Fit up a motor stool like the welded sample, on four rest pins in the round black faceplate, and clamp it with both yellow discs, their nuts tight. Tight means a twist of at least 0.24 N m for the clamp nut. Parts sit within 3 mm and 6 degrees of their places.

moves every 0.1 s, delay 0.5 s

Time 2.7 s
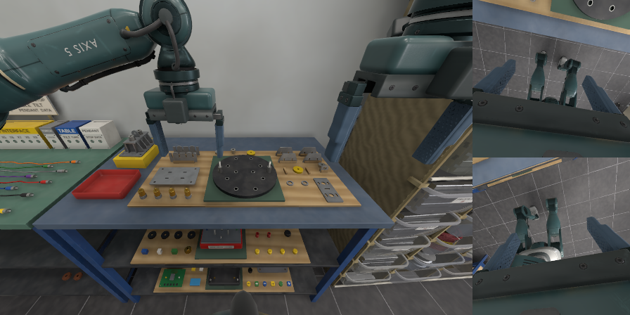C534 R544532292500600499600500497110e608512274 L472548319500600501600500497110e405516295 E502533

hold
B504498495
B515493482
B529486464
B542479448
B550475438
B552473435
B549475438
B542478447
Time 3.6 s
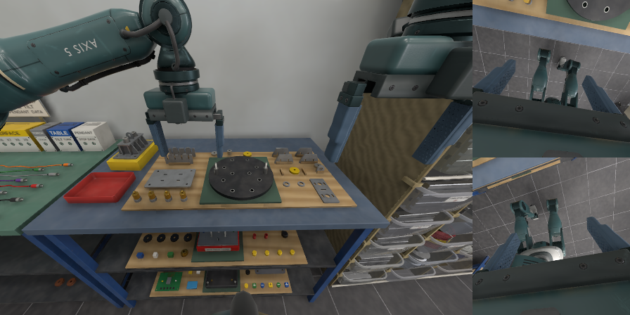C533 R544531292500600500600500497110e609512275 L473547319500600501600500497110e406516296 E502533

B531485461
B516492480
hold
hold
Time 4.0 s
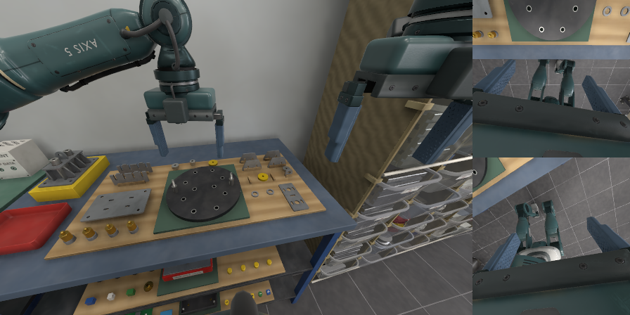C534 R544532292500600499600500497110e606512274 L472548319500600501600500497110e402516290 E502533

hold
hold
hold
hold
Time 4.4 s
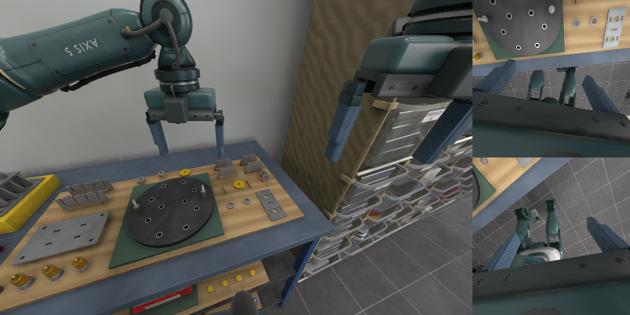C534 R544532292500600499600500497110e608512274 L472548319499600501600501497110e405516294 E502534

hold
E510501
E534505
E569510
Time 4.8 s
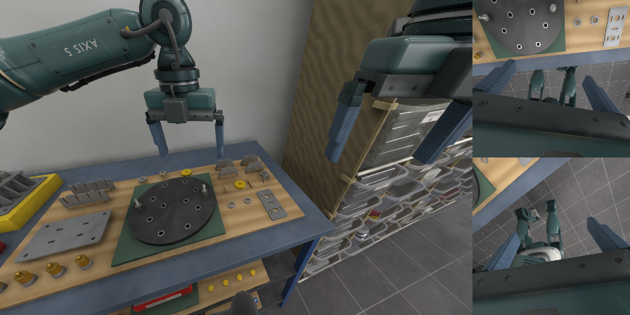C534 R544532292500600499600500497110e608512274 L472548319500600501600500497110e405516295 E502533

E602514
E624517
E630518
E618517
E590513
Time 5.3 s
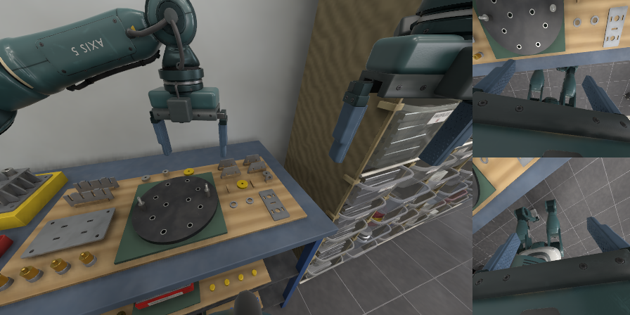C534 R547531290500600499600500493110e610512270 L476547320500600501600500494110e408516299 E504534

E554507
hold
hold
hold
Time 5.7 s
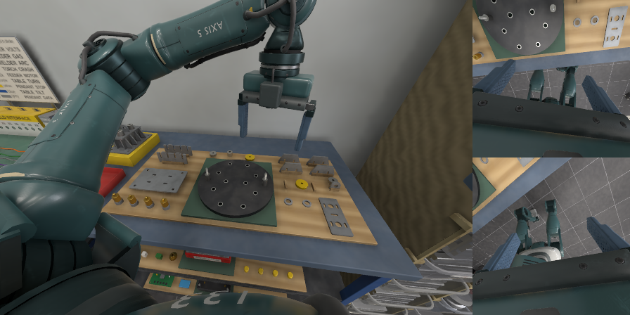C538 R570530262500600499586500450110e618511216 L520546320500600501586500450110e450514331 E531537

hold
hold
hold
L490506505500498500495e487498503
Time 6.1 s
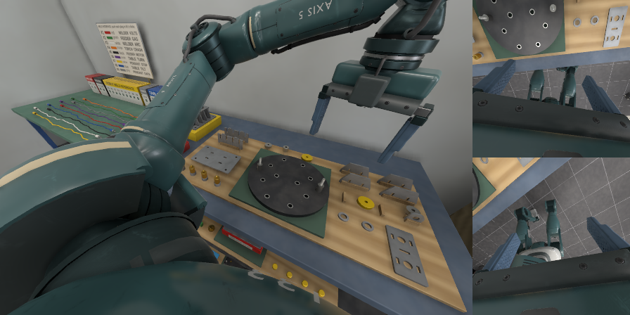C540 R578529238499600500567500426110e609510180 L548545309501600501567500426110e484513341 E549540

L479512510500495500485e473498507
L467518516500493500500e462505511
L460522519500491500489e455514513
L455526522499490500500e449521512
L453527523499489500489e446523508
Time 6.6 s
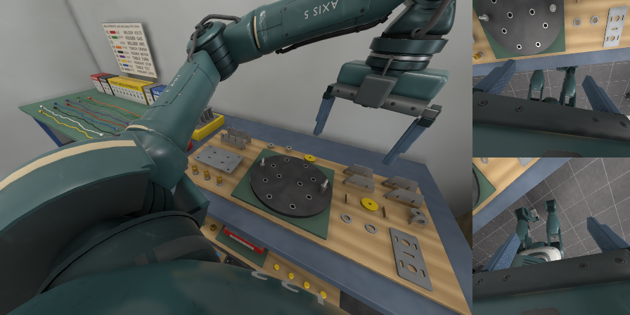C540 R578529237499600500566500425110e609510179 L548545309501600501567500425110e485513341 E549540

L452528523500489501500
L453527522500490501488
L453527523500490501500
L452527523500489500489
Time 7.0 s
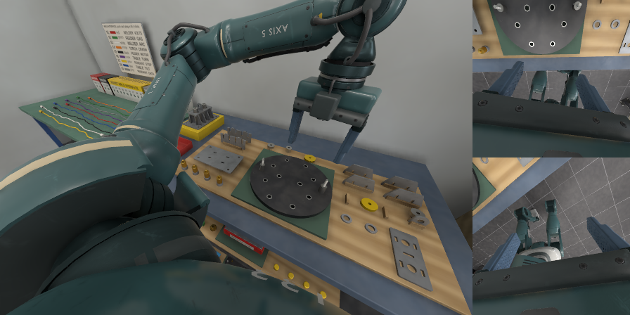C540 R578529237499600500566500425110e609510179 L534553315501600501574500433086e470515345 E549540

L452527523500489500500
L452527523500490501489
L454527522500490501500
L457528521500490501495
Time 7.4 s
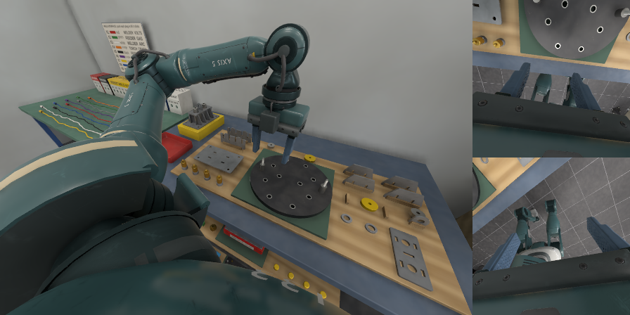C540 R578529237499600500566500425110e609510179 L514565325501600500584500445065e447526347 E549540

L466530516500492501500
L477531511500495500500
L489529505
L496523502
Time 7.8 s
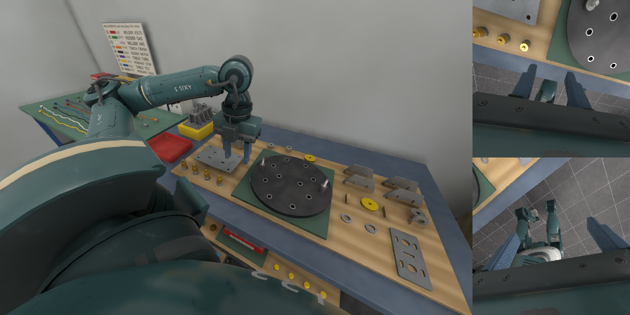C540 R578529237499600500566500425110e609510179 L494576334500600500591500459045e424537339 E549540

L500513500
hold
hold
L500500500
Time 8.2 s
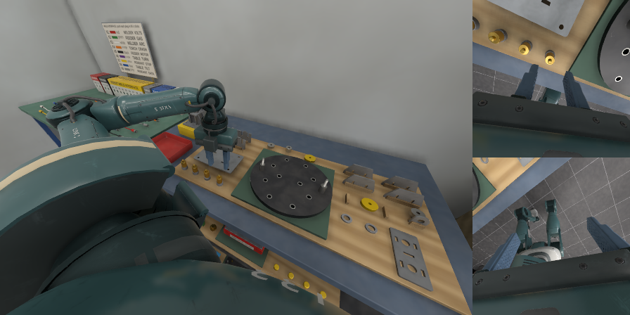C540 R578529237499600500566500425110e609510179 L482589340501600500595499468042e409544328 E549540

L500501500500500501491
L500508500
L501515500500499501493
L501521500
L500523499
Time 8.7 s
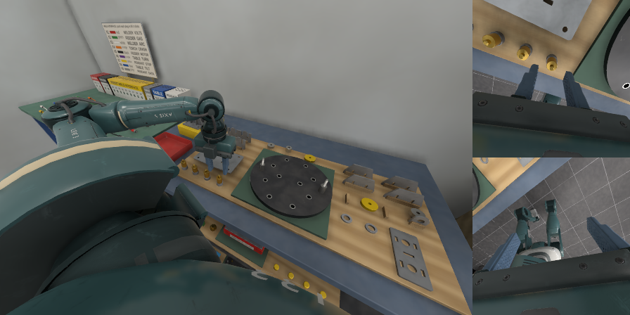C540 R578529237499600500566500425110e609510179 L481594340501600500595499468042e407544327 E549540

L500519499e499503498
L500513500e500504499
L500506501
L500502500
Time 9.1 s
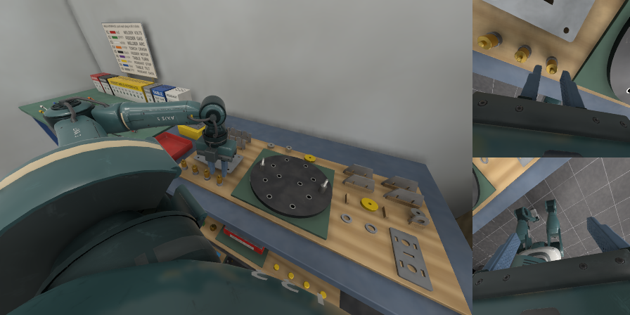C540 R578529237499600500566500425110e609510179 L482598340499600500595501469032e408544327 E549540

hold
L500500500500500500478
hold
L500500500
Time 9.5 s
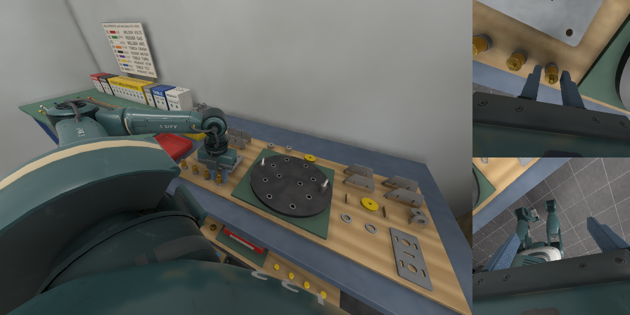C540 R578529237499600500566500425110e609510179 L482605340499600500595501469032e408545327 E549540

hold
hold
hold
hold
hold
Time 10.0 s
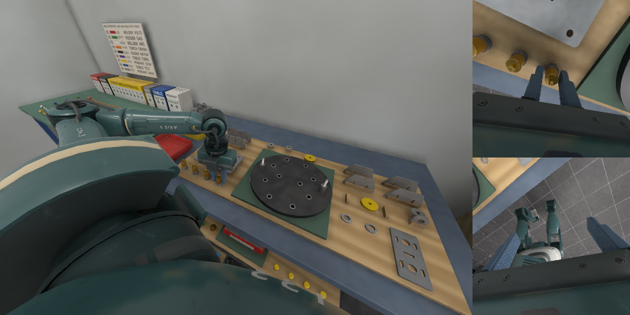C540 R578529237499600500566500425110e609509179 L482605340499600500595501469026e408545327 E549540

hold
L500491500
L500483500
L500480500
L500483500
L500490500
L500496500
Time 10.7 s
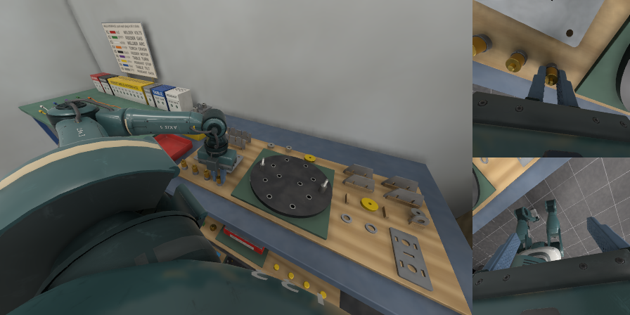C540 R578529237499600500566500425110e609510179 L482605340499600500595501469019e408545327 E549540

hold
hold
L513499501500494500500
L527497501500487500500
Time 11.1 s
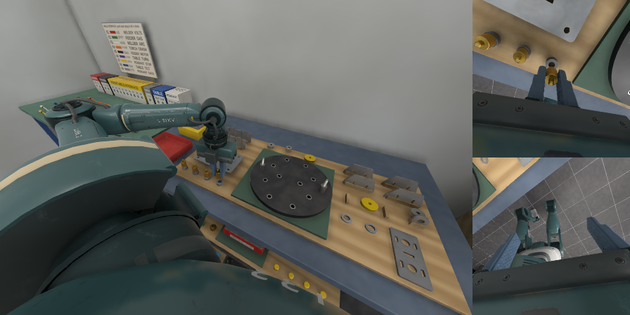C540 R578529237499600500566500425110e609510179 L482598340499600500595500469019e408545327 E549540

L543495500500480500500
L552493500500475500500
L558492500501472500500
L560493500501470500500e559484527
L561493501500470500500e561484521
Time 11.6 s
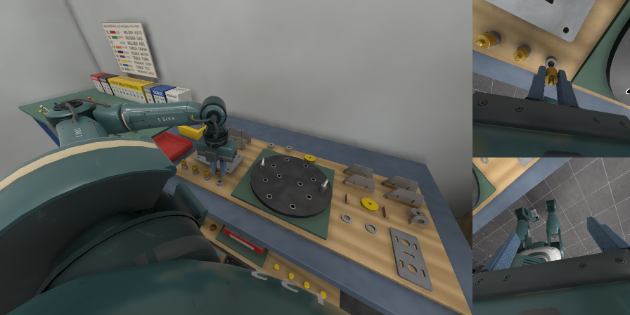C540 R578529237499600500566500425110e609510179 L483597340499600500596500472019e410544329 E549540

L561493501500470499500e560484514
L560493501501470499500e559488508
L560491501501470499500
L561492500500470500500
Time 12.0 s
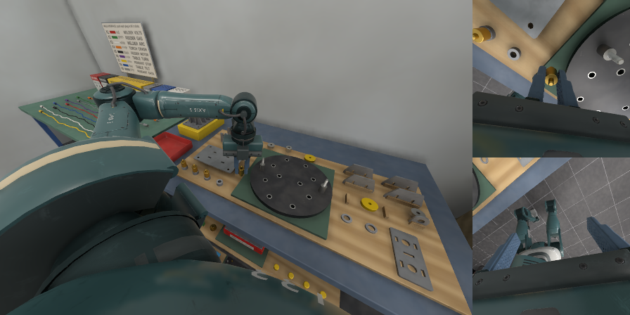C540 R578529237499600500566500425110e609509179 L503595340499600500600501505019e429539342 E549540

L561493501500470500500
L557496501501472499500
L551500501501475499500
L533512501501483499500
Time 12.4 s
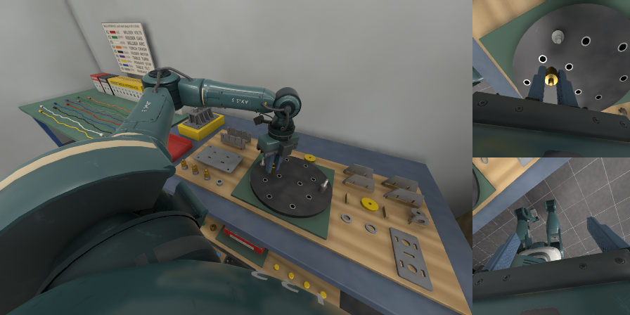C540 R578529237499600499566500425110e609509179 L529591341499600500588501547019e455533349 E549540

L516522501501491499500
L504523502
L501515501500499500500
L500508500
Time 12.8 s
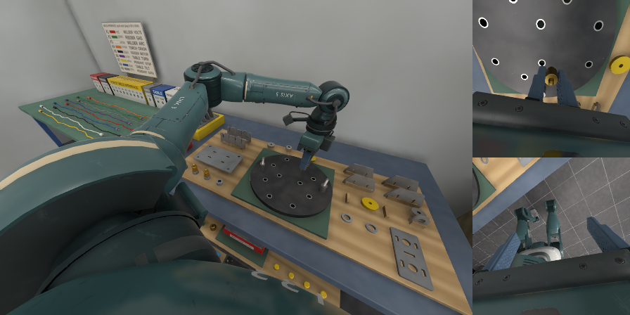C540 R578528237499600500566500425110e609509179 L554588341499600499561501579019e479530347 E549540

hold
L499500501
hold
hold
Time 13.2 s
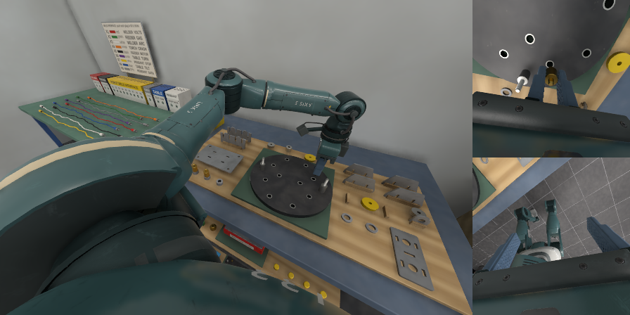C540 R578528237499600499566500425110e609509179 L563595341500600500547500588019e489533345 E549540

hold
hold
L499500500
hold
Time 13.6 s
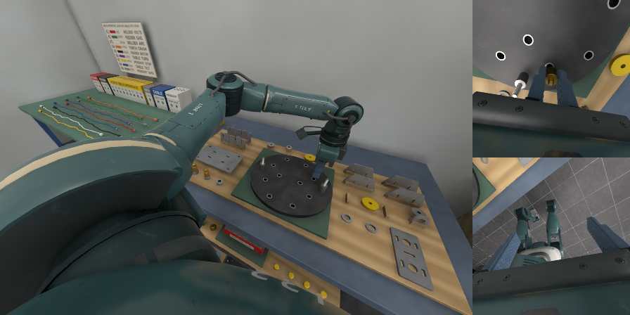C540 R578528237499600500566500425110e609509179 L563597341500600500547500588019e489534345 E549540

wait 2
L500500498500500499500
L500500497
L500501498
L500503499
L500505499
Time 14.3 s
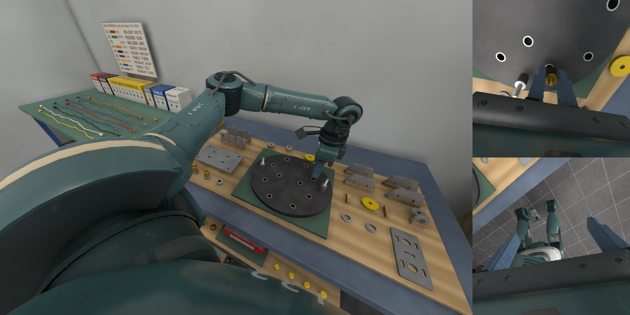C540 R578528237499600500566500425110e609509179 L563597342500600500547500588019e489534345 E549540

L500506500
L500506500
L500507500
L500506500
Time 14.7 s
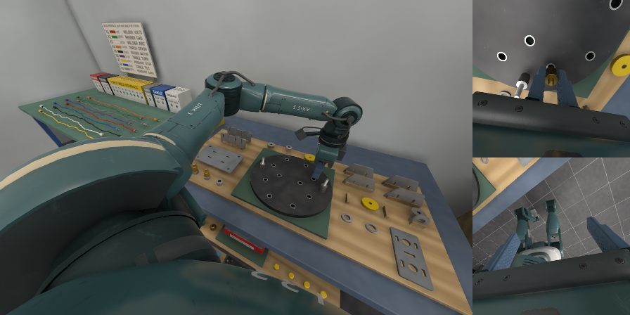C540 R578528237499600500566500425110e609509179 L563598341501600500547500588019e488534346 E549540

L500504500
L500502500
hold
hold
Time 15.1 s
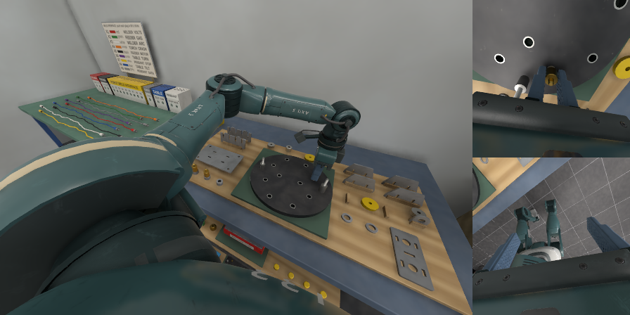C540 R578528237499600500566500425110e609509179 L563600341501600500547500588019e488536346 E549540

L500500500500500500514
L500500500500500500510
hold
hold
hold
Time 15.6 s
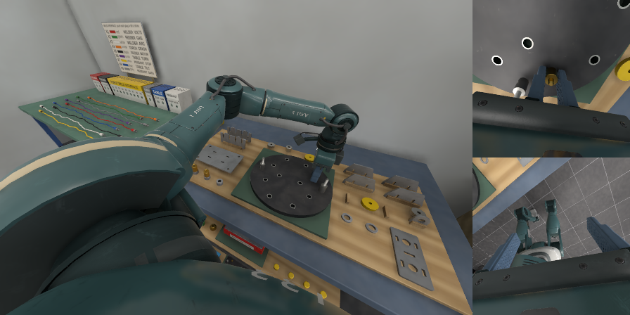C540 R578528237499600500566500425110e609509179 L563602341501600500547500588019e489536346 E549540

hold
L500487500
L498473500500500500504
L487462501
L472462502e472480506
L456474504e455486509
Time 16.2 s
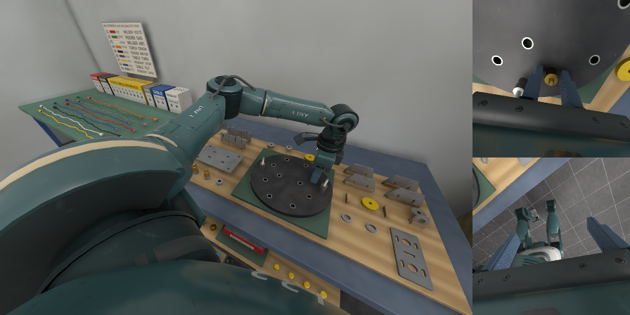C540 R578528237499600500566500425110e609509179 L563602341501600500547500588029e488537346 E549540

L444490504e444496509
L437499505e438503506
L436500505499500501503e437505501
L436500504
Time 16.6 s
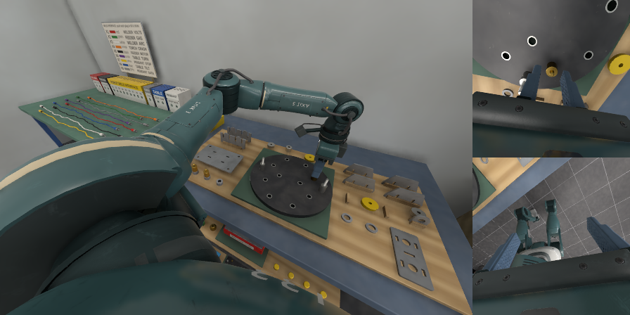C540 R578528237499600500566500425110e609509179 L561592341501600500547500588033e486532346 E549540

L436500504
L436499505
L436499505500500501504
L436499505
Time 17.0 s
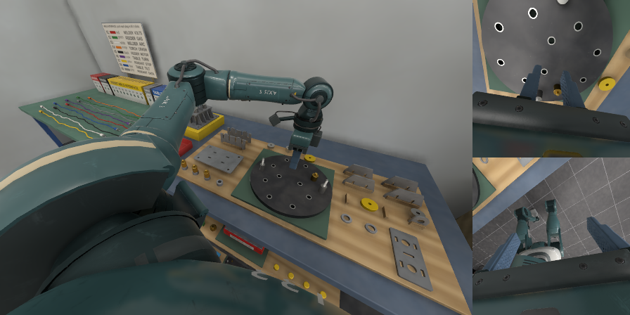C540 R578529237499600500566500425110e609510179 L539586342501600500547499588033e464530349 E549540

L436500505
L436500505
L439501504
L448509504
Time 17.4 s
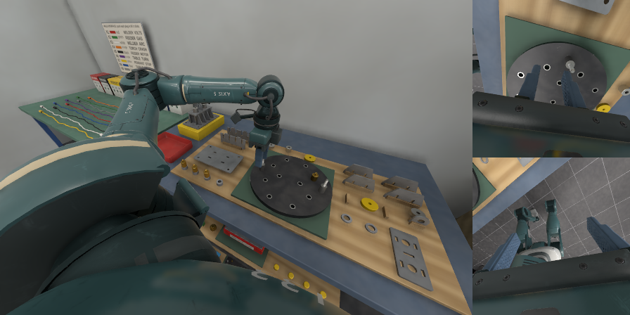C540 R578529237499600500566500425110e609510179 L516586344501600500547500588036e437534345 E549540

L461518503500500501505e474516469
L478523502e484510480
L492523501e495505492
L498515500500500501497
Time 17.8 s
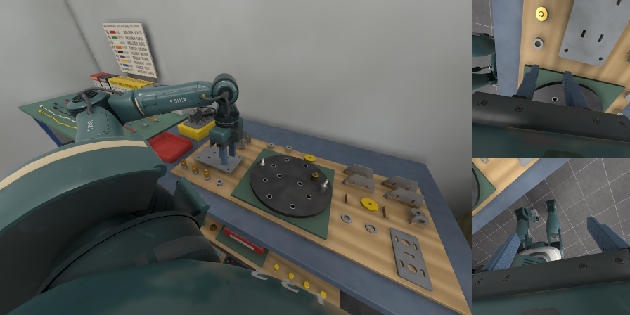C540 R578529237499600500566500425110e609510179 L486586346501600500547500588040e413543332 E549540

L500506500500500500500
hold
L500500500
hold
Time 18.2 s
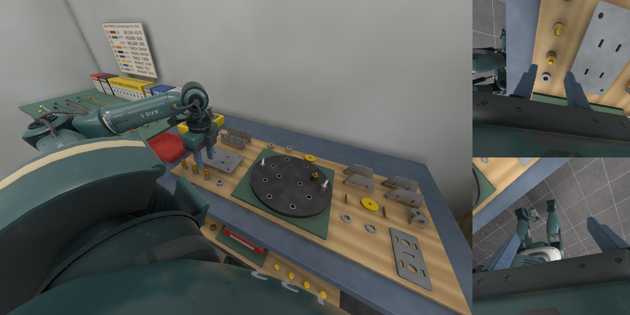C540 R578529237499600500566500425110e609510179 L470592346501600500547500588045e401549319 E549540

hold
L500511500500500500490
L500522500
L499525500
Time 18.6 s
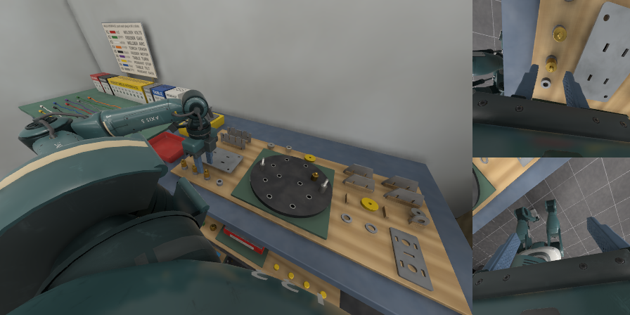C540 R578529237499600500566500425110e609509179 L470596347500600500547500588042e401550318 E549540

L500519500
L500510500500500500500
hold
L500500500
L500500500500500500478
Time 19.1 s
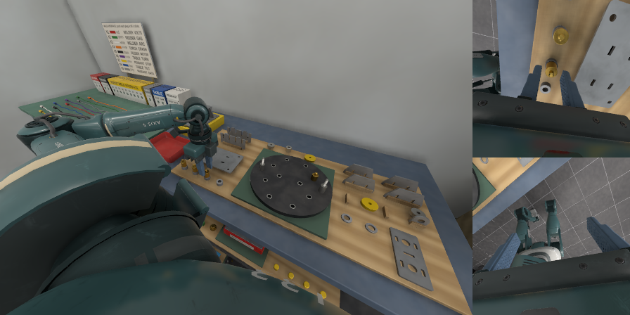C540 R578529237499600500566500425110e609509179 L470601347500600500547500588032e400549318 E549540

hold
hold
hold
hold
hold
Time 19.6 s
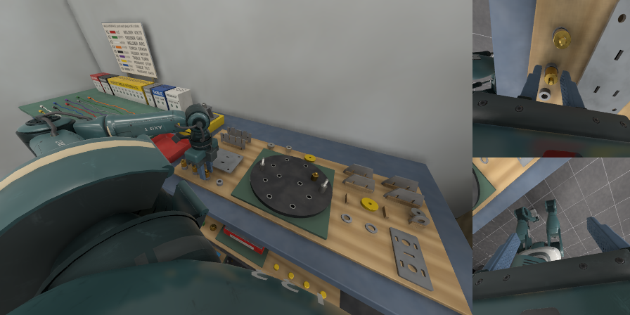C540 R578529237499600500566500425110e609509179 L470605347500600500547500588032e400549318 E549540

L500491500
L500483500
L500480500
L500483500
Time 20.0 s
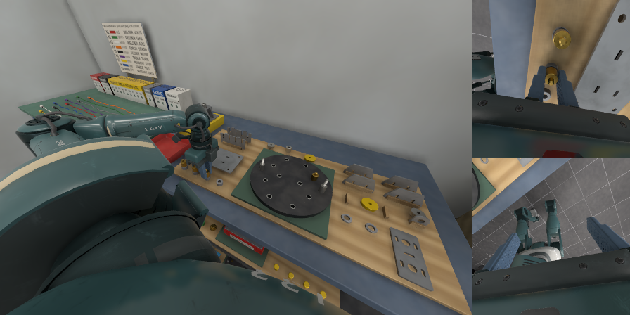C540 R578529237499600500566500425110e609509179 L470605347500600500547500588019e400549318 E549540

L501489500
hold
hold
hold
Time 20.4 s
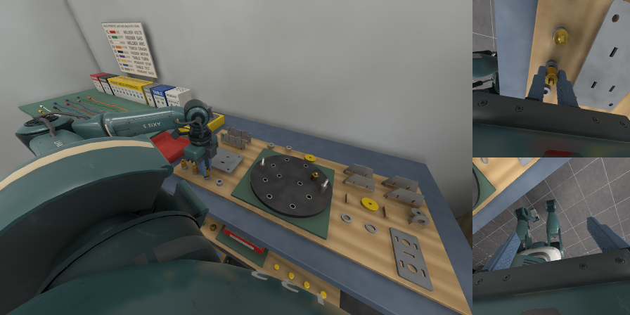C540 R578529237499600500566500425110e609509179 L469601347500600500547500588019e400549318 E549540

L512499496
L527497492
L543495488
L553494485
L558494482
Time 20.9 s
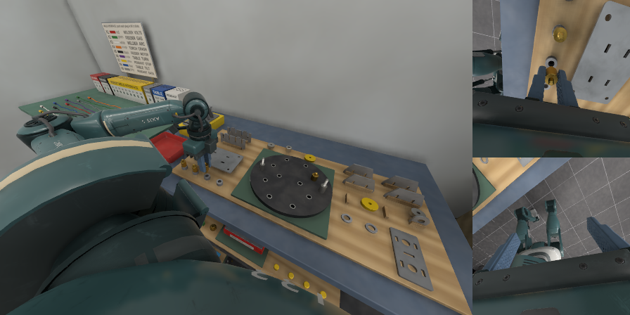C540 R578529237499600500566500425110e609509179 L470597347500600500547500588019e401549318 E549540

L560494481e556478537
L561493481
L561492483
L561493482
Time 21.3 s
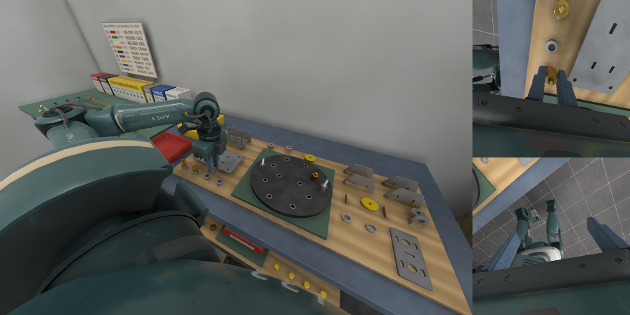C540 R578529237499600500566500425110e609509179 L480596344500600500547500588019e407546326 E549540

L561493482
L561493482500500500500e567485507
L560493482e567485500
L559495483e562488495
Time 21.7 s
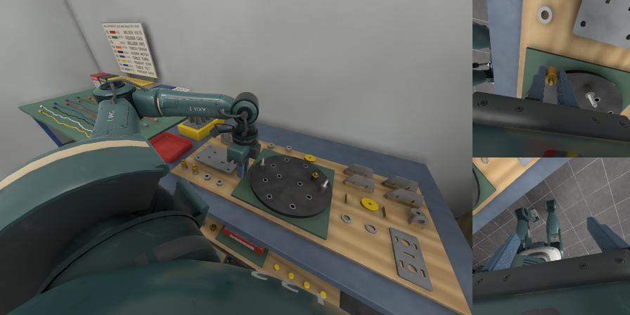C540 R578529237500600500566500425110e609509179 L504593336500600500547500588019e430537342 E549540

L553499485
L536512490
L519523495
L507523499
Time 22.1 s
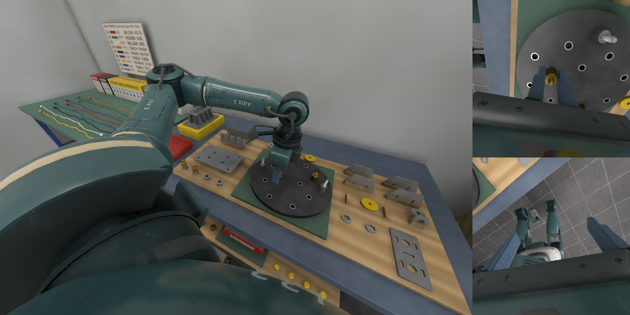C540 R578529237500600499566500425110e609510179 L530591329499600499547501588019e458531349 E549540

L502516500
L500507501
hold
hold
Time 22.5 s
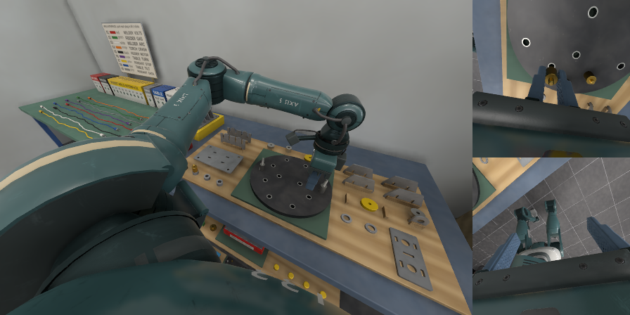C540 R578529237499600500566500425110e609510179 L551591323499600499547501588019e481528347 E549540

L500500500
hold
L499500500500500499500
L499501500501500499500
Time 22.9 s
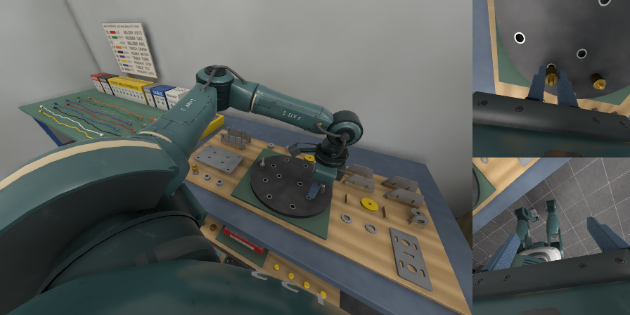C540 R578529237499600500566500425110e609510179 L553598322499600499547501588019e483532347 E549540

L499503500
L500505500
L500507500
L500507500
L500506500
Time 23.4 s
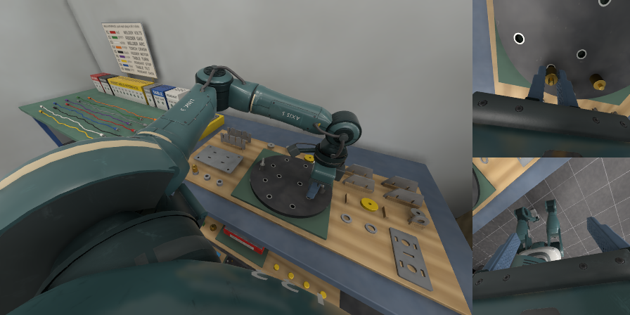C540 R578529237499600500566500425110e609510179 L553599322500600500547500588019e483532347 E549540

L500504500
L500503500
hold
hold
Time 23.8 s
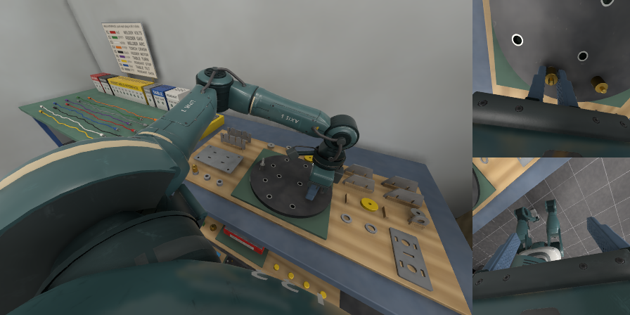C540 R578529237499600500566500425110e609510179 L553601322500600500547500588019e483533347 E549540

L500501500500500500514
L500501500500500500510
hold
hold
hold
